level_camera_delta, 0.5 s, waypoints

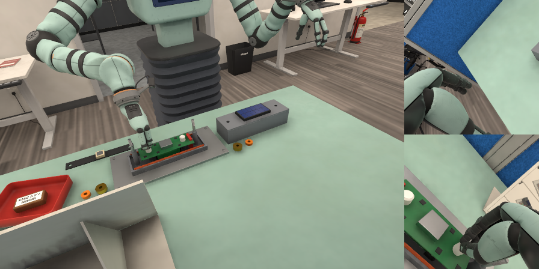R -181 376 475, 0 100 0, 40 0 -92, 0, tips 12 37 103, 17 44 104, 3 44 104. L 336 239 800, 0 100 0, -40 0 92, 81, tips 13 10 103, 18 -89 104, 3 -90 105. Base. Camera 1293, -5 60 80, 100 9 0

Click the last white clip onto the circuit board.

R499512502499500500504t501494502i501504501m500503501 L500500500 B500500500
